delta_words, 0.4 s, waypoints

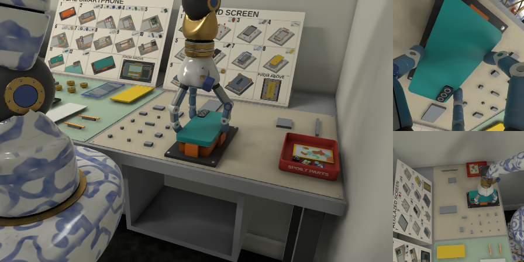R 9 275 635, 0 100 0, -95 0 32, 92, tips 0 -63 146, 41 26 146, -44 24 147. Base. Camera 324, 1 42 91, 100 -3 0

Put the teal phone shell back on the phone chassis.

R down 10 close 17t501528499i482477494m512486497 B500500500
